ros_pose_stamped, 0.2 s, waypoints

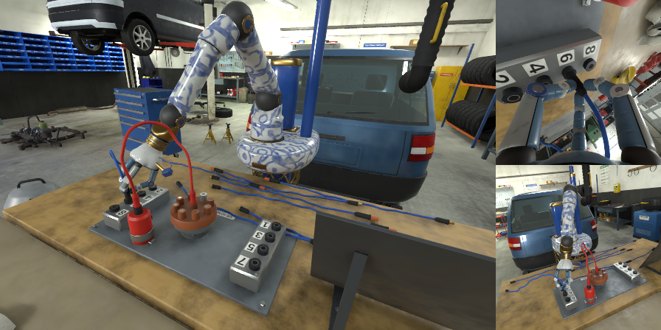R 583 -236 98, 47 -36 -80, 66 -46 60, 13, tips 0 -12 143, 13 10 144, -11 9 145. Base. Camera 965 318 432, -84 -37 -39, -42 91 3
pose: {position: {x: 0.5827, y: -0.2363, z: 0.0978}, orientation: {x: 0.844, y: 0.434, z: 0.134, w: 0.285}}
gripper: {position: 0.0129}
thumb: {thumb_x: 0.0000, thumb_y: -0.0121, thumb_z: 0.1431}
index: {index_x: 0.0132, index_y: 0.0101, index_z: 0.1444}
middle: {middle_x: -0.0115, middle_y: 0.0090, middle_z: 0.1445}
base: {forward: 0.0000, left: 0.0000, turn_left: 0.000}

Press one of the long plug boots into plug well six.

pose: {position: {x: 0.5832, y: -0.2370, z: 0.0935}, orientation: {x: 0.845, y: 0.434, z: 0.132, w: 0.283}}
thumb: {thumb_x: 0.0000, thumb_y: -0.0131, thumb_z: 0.1431}
index: {index_x: 0.0143, index_y: 0.0103, index_z: 0.1445}
middle: {middle_x: -0.0125, middle_y: 0.0093, middle_z: 0.1446}
base: {forward: 0.0005, left: 0.0000, turn_left: 0.000}
